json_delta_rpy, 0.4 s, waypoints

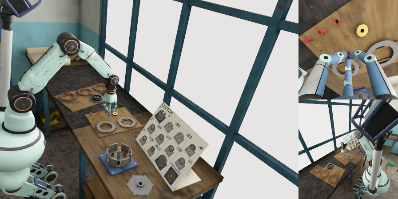R 477 -14 69, 0 0 -100, 50 -86 0, 9, tips 0 -12 146, 10 6 146, -12 7 146. Base. Camera -160 -1184 922, 56 68 -48, 81 -57 15

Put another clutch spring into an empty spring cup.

{"arm": {"position": {"x": -39.2, "y": -92.0, "z": 15.1}, "rotation": {"roll": -0.1, "pitch": 0.2, "yaw": 0.0}, "grip": 0.00, "thumb": {"thumb_x": 0.0, "thumb_y": 2.5, "thumb_z": -0.8}, "index": {"index_x": -3.5, "index_y": -1.5, "index_z": -2.0}, "middle": {"middle_x": 4.5, "middle_y": -2.3, "middle_z": -1.9}}, "base": {"forward": -0.1, "left": -0.2, "turn_left": 0.0}}
